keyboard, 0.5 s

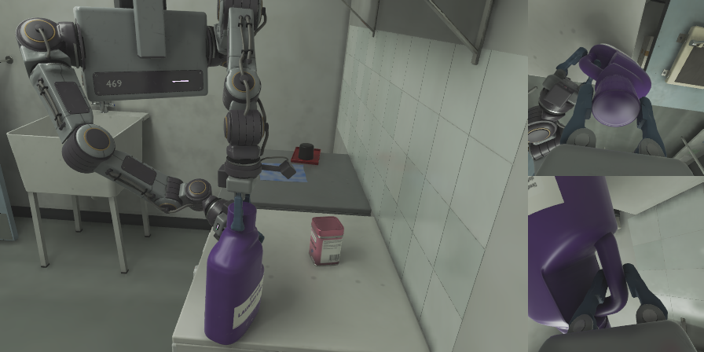R -4 467 718, 76 34 -56, 60 0 80, 19. L -27 366 656, 0 100 2, -17 2 -99, 61. Base. Camera 639, 2 39 92, 100 -4 0

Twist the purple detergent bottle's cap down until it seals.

R> a1 f1 w1 x19 L> a3 w2 x9
